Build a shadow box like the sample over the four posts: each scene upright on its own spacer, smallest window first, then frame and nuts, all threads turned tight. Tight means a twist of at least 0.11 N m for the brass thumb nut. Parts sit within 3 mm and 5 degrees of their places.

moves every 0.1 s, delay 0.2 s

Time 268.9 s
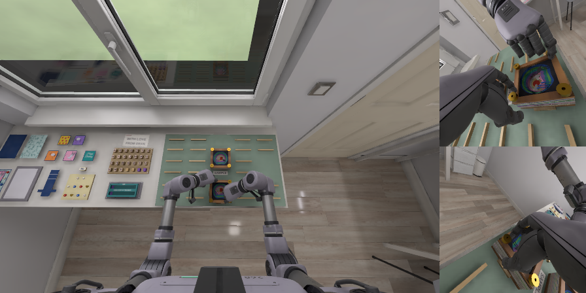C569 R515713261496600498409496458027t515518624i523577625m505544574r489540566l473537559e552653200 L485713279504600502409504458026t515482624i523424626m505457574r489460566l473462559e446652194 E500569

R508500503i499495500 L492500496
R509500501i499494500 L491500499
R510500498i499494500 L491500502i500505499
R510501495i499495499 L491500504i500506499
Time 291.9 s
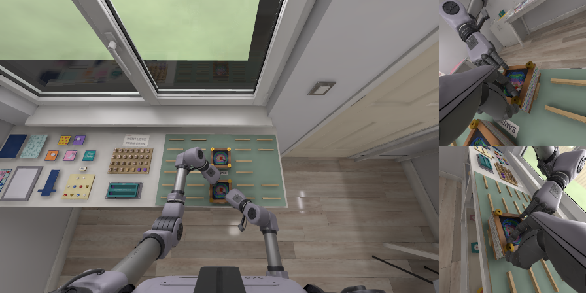C569 R514713256497600502428496570005t514532623i522561625m505544567r489540559l473538554e549643166 L488713282503600497430504571004t512466623i522438624m505456568r489460560l473463555e453650228 E500569

Rt502511497i499488496m500500497r500501498l500501498 Lt505491498i499509498m500500497l500499498
Rt502512496i499487495m500501498r500501499 L501500500500500500500t504496499i500503499m500500497r500499498l500499498
Rt502513496i499486495r500501499l500501499 Lt503496499m500499499r500499499l500499499
Rr500502499 L501500500t502497499i500503499m500499501r500499501l500499501
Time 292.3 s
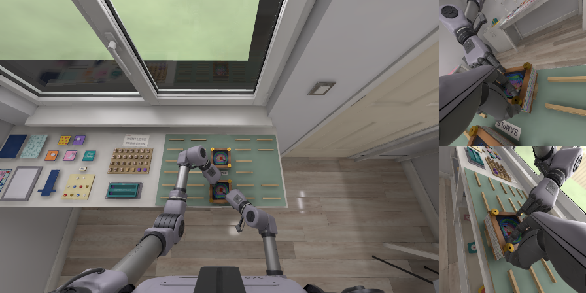C569 R514713256496600503433495574006t515531623i522561625m505544563r488541557l472539552e548641164 L489713282503600497434505575006t515468624i522438625m505456564r488459557l473461552e454649231 E500569

R501500501500498500500t501506499i500493498r500501500 L501500500500499500500t501498500i500502500m500500501r500500501l500500501
R501500501500496500500t500499500i500501500m500499500r500499501 L501500500500497500500t499500500i500501500m500501500r500501500l500501500
R501500501500490499500l500499500 L501500500500490500500i500499500
R501500500500481499500t500499500r500499500 L500500501500480500500t500500499
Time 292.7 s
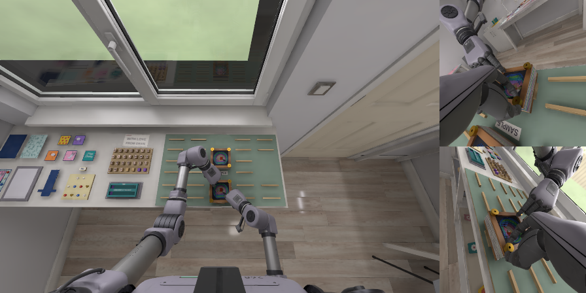C569 R514713256496600503432495573007t516531623i522562625m505545563r488543556l472540551e548641164 L489713282503600497434505575008t516469624i522437625m505456564r488458557l472461552e455649231 E500569

R500500500500469500500t500499500i500500499 L498500501500468500500i500499500
R500500500500455500500t500499500i500501500 L497501500500454500500t500501500i500499500
R500500500499447500500t500498500i500501500 L497501499501444500500t500503500i500497500
R499500501499445500500 L498500498501442500500t500503500
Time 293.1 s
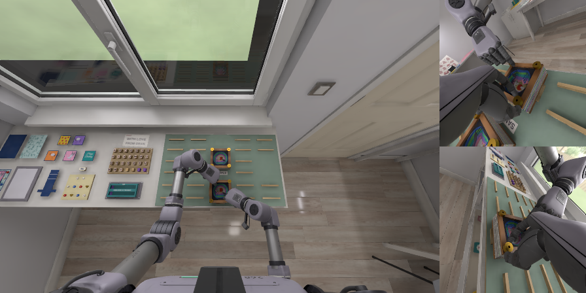C569 R514713256496600502411496545009t516530623i522564625m505544563r488541557l472539551e552645170 L488713282504600498412504546009t515470624i522436625m505456564r488459557l473461552e451651225 E500569

R499500501499445500500 L498500498500441500500t500503500m500500505r500501504l500501503
R498500501499444500500 L499500498501441500500m500500506r500501505l500501505
R498500500499450500500 L500500499501447500500m500500506r500500507l500501505
R498499499498461500500i500499499 L500499499501459500500m500500505r500500505l500500504
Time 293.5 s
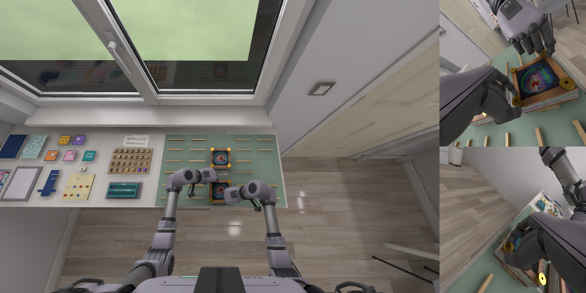C569 R514713256496600500405496469012t516528623i522566625m505544563r488541556l472539551e553651190 L487713282504600500406504465014t515473624i522433625m505457567r489460559l473462553e447653202 E500569

R498499499498475500500 L500499501501474500500m500500504r500500504l500500503
Rt500499500i500501500m500500503r500499502l500500502 L500500500501488500500
R500500500500497500500m500500505r500499504l500499504
Rt500498501i500502501m500500506r500499505l500499505 Lm500500501
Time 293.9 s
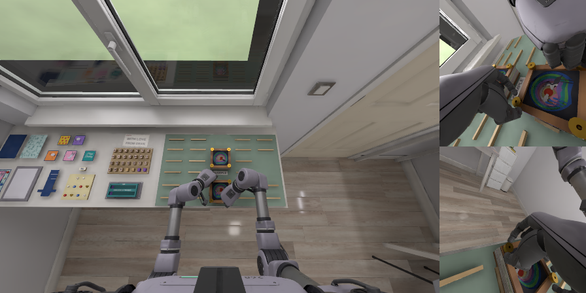C569 R513713256497600497431495428011t515528623i522565624m505544563r488541556l472539551e545653203 L487713282503600503437504423014t515474624i522433625m505457573r489460565l473463559e453650187 E500569

Rm500500506r500499506l500499505
Rt500501501i500499501m500500507r500500506l500499505 Lt500498500i500503500
R500500499500501500500t500504500i500496500 L501500500500501500500t500496500i500504500
R500500499500502500500t500505499i500495499m500500502l500500501 L501500500500502500500i500504500
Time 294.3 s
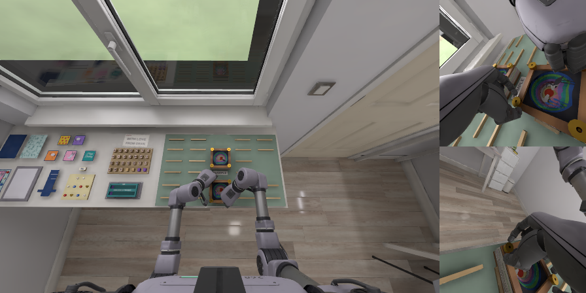C569 R513713256497600497432496427014t515526624i522567625m505543571r489540563l473538557e545653203 L487713282503600503437504422014t515474624i522433625m505457574r489460566l473463559e454650186 E500569

R500500500t501518495i499483494m500500498r500500498l500501498 L500500500t500500501i500503500
R500500501500502500500t500501500i500499500m500500501r500499500l500501500 L499500500500502500500t501492498i499508497m500500499r500500499l500500499
R500500500t501508498i500492498m500500499r500500499l500500499 Lt502478493i498520492m500500497r500500497l500500498
R500500500500507500500t502518494i499482493m500500497r500501498l500500498 L499500500500508500500t502476491i498521490l500500497
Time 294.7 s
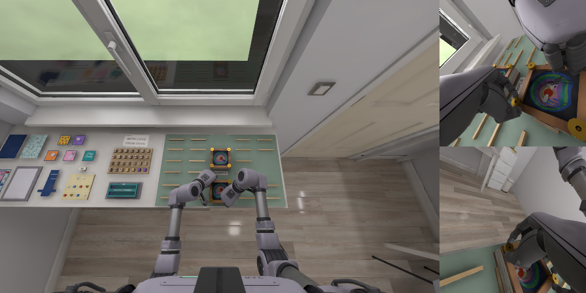C569 R513713256497600497430496428006t515532624i522561625m505544573r489540565l473538558e545653203 L488713281503600503436504424010t515472624i522438625m505457574r489460566l473463559e454650186 E500569

R501500501500517500500t502522492i498477490r500500497 L499500500500518500500t503477491i498521490m500500497r500500497
R502500501500531500500t503519493i499482492m500500497r500500497l500500498 L499500501500533500500t504479492m500500497r500500497l500500498
R502500501500544500500t504516495i499483494m500500497r500500497l500500498 L500500501500547500500t505483494i499518492m500500497l500500498
R503500501500552500500t505513496i499485495m500500497r500500497l500500498 L500499502500555500500t505480493i498520491m500500497r500500497l500500498
